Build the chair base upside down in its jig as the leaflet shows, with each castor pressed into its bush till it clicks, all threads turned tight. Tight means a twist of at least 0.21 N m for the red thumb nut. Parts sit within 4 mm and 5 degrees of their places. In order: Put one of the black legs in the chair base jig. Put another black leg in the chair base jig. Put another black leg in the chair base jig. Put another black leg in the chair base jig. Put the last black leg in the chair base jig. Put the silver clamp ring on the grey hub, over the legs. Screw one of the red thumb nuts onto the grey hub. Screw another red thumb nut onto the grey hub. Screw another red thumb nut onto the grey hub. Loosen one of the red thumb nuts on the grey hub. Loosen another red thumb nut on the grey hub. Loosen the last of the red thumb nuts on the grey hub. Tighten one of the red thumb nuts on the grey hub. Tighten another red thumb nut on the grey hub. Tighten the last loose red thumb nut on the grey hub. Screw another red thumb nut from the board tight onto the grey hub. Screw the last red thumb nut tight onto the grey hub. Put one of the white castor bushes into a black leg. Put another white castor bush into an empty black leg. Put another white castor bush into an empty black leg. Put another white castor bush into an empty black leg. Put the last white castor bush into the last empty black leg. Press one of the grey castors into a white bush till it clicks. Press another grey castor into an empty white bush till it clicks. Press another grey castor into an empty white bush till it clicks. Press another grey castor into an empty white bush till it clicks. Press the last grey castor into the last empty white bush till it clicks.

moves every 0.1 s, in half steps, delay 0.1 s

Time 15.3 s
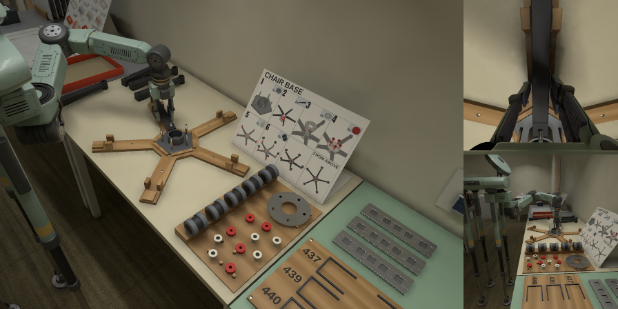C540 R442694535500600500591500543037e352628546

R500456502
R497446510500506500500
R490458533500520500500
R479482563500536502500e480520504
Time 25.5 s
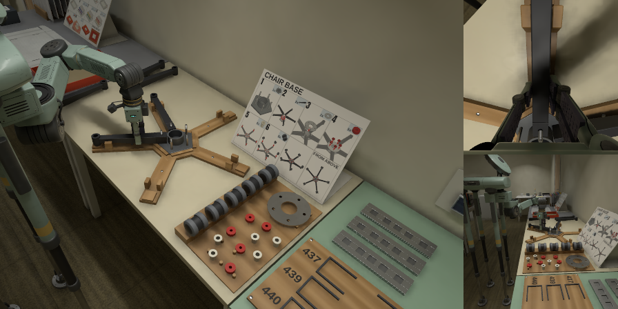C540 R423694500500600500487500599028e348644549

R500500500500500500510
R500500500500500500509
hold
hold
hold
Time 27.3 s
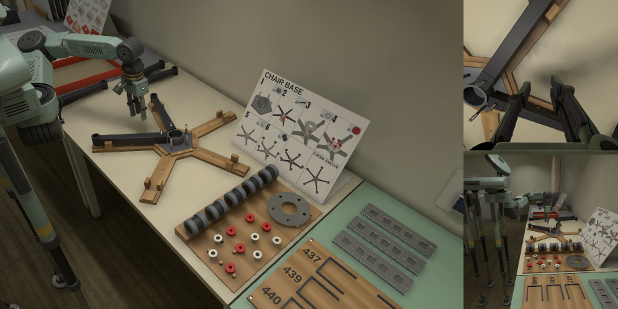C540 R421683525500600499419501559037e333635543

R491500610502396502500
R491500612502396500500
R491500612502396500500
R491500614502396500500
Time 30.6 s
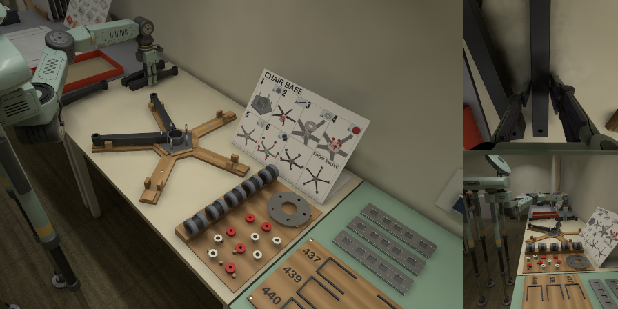C540 R413699616500600500567500425036e352635548

hold
hold
hold
hold
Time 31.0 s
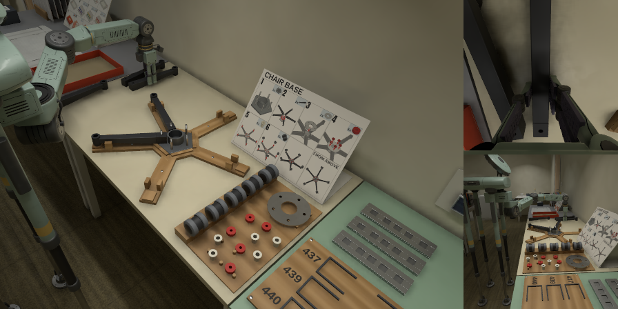C540 R413699616500600500567500425028e352635548

hold
hold
hold
R500490500
R504476496
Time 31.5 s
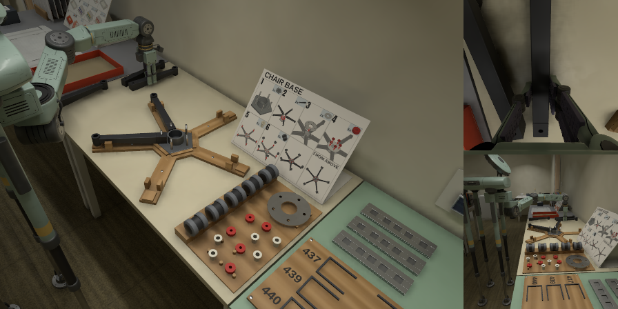C540 R413699616500600500567500425028e352635548

R514444482
R528418465
R547406438
R563420416
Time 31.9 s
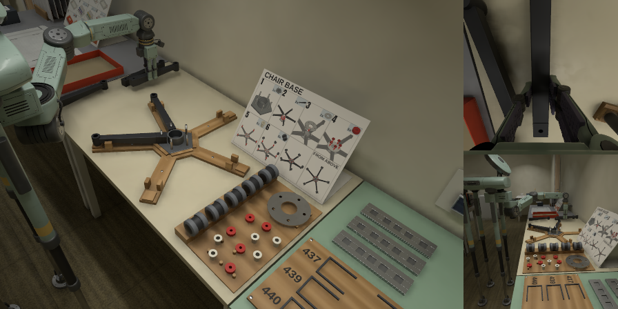C540 R415692614500600500567500426028e352630547

R575450399498500502500e511470491
R580476394498498500500e514490498
R580496394e517504504
R580500394e525512507
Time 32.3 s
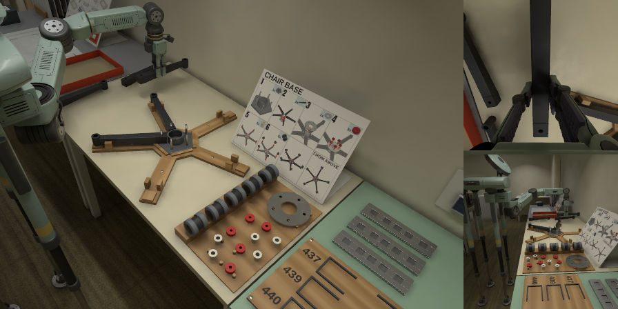C540 R430678593500600501567501426028e354623545

R582500392e535508506
R584500392
R582498394
R580498392
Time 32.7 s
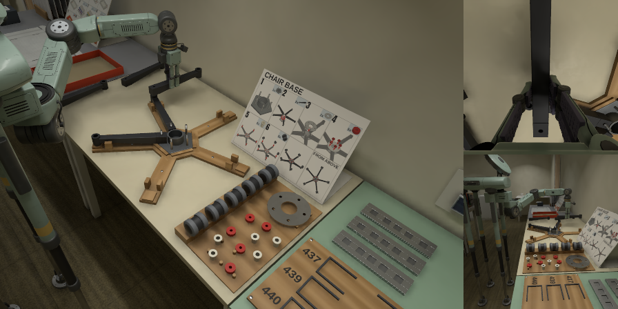C540 R447678571500600501567500426028e360623545

R580500392498498500500e565516503
R582500392e573522502
R581500396
R579498396
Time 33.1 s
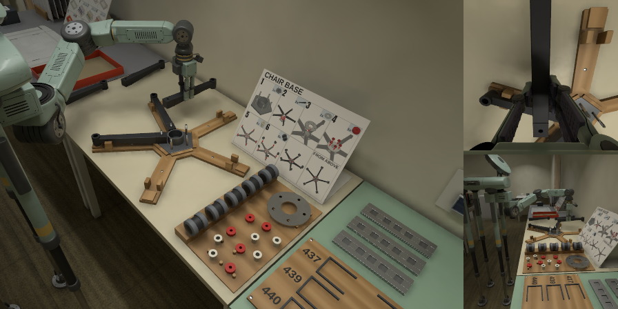C540 R464678549500600500568500427028e374625545

R570498407
R559500421
R537504451
R517508476
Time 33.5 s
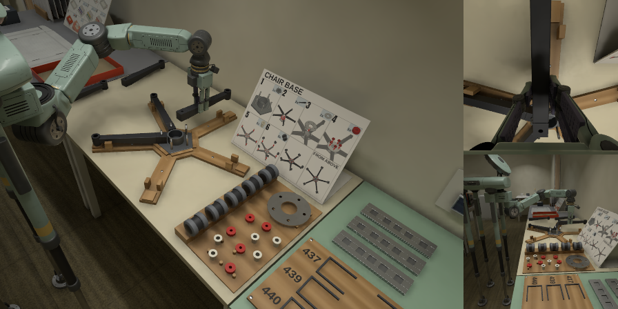C540 R477678532499600500568500427028e389624542

R505506493
hold
hold
hold
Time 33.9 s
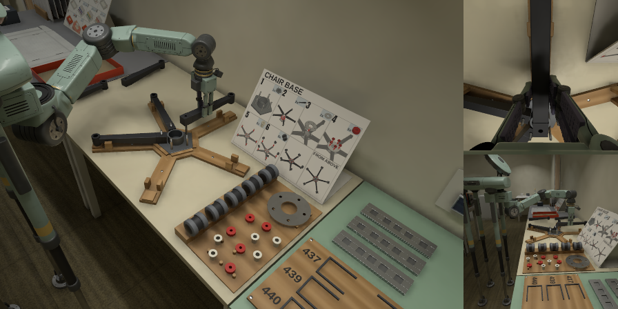C540 R481680527500600500568500427028e392624541

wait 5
R500502500
R502504502
R500512502
R500520500
R500526500
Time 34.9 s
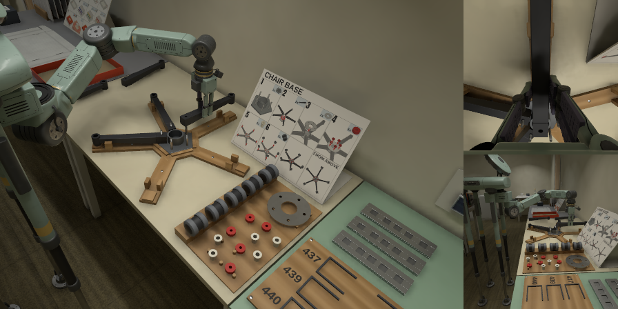C540 R481681527500600500568500427028e392625541

R500526500
R500520500
R500512500
hold
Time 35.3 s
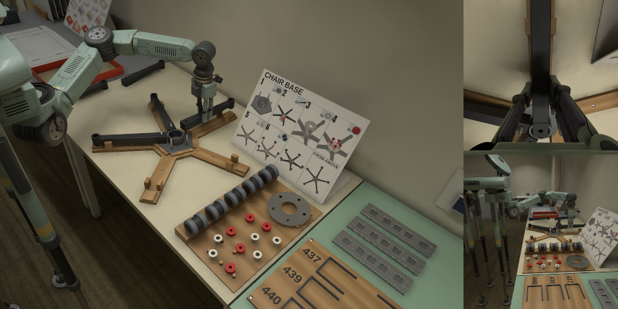C540 R481686527500600500568500427028e392627542

hold
R500500500
hold
hold
hold
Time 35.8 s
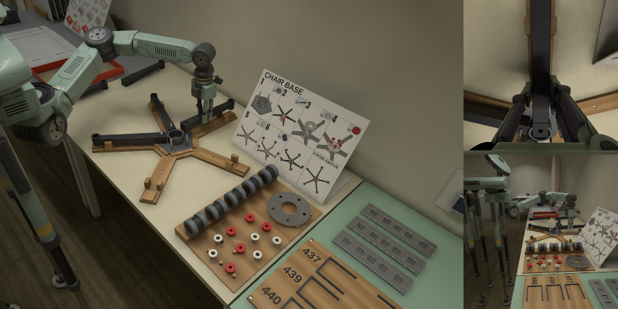C540 R481687527500600500568500427028e392627542

R500504500
R500512500
R500526500
R500534500
R500530500
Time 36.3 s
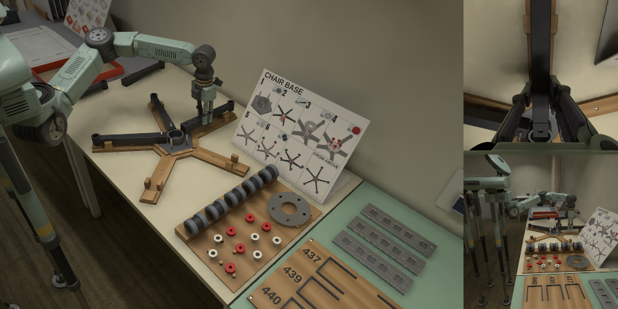C540 R481690527500600500568500427028e392628542

R500518500
hold
R500502500500500500500
hold
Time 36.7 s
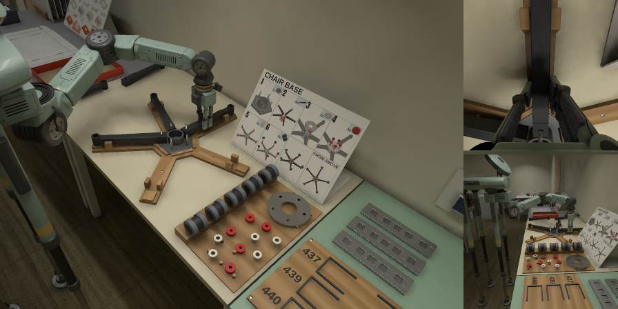C540 R481694527500600500568500427028e392630543

hold
R500502500500500500510
R498502500500500500509
hold
hold
R500502500
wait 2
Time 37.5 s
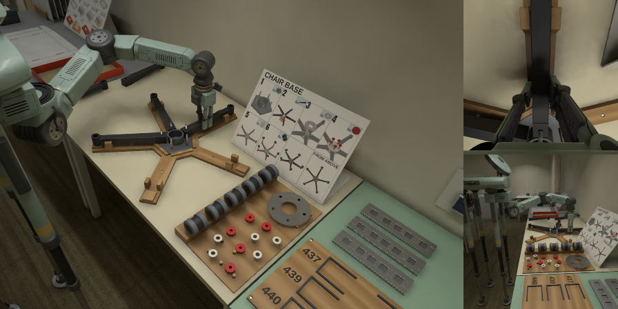C540 R481694527500600500568500427028e392630543

hold
hold
hold
R500488500
R500474500
